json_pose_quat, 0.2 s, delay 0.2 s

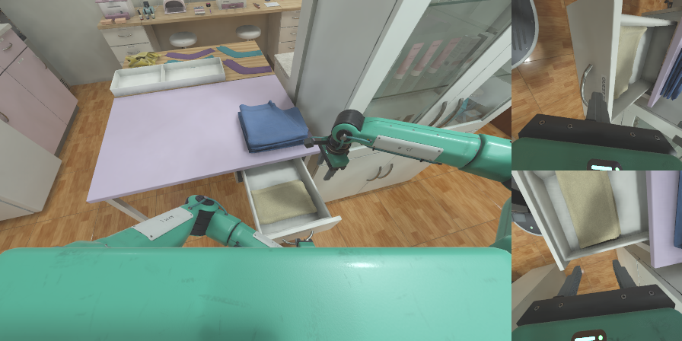R 498 -252 934, -1 1 -100, 99 16 0, 60. L 272 -158 793, 66 -1 -75, 75 -1 66, 0. Base. Head 0 56. Camera 125 -3 1489, 55 0 -83, 0 -100 0
{"right": {"position": [0.498, -0.252, 0.934], "rotation": [0.004, -0.646, -0.763, 0.000], "gripper": 0.060}, "left": {"position": [0.272, -0.158, 0.793], "rotation": [0.252, 0.667, 0.656, 0.247], "gripper": 0.000}, "base": [0.000, 0.000, 0.000], "head": [-0.001, 0.981]}

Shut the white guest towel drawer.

{"left": {"position": [0.278, -0.156, 0.776], "rotation": [0.257, 0.668, 0.652, 0.250]}}
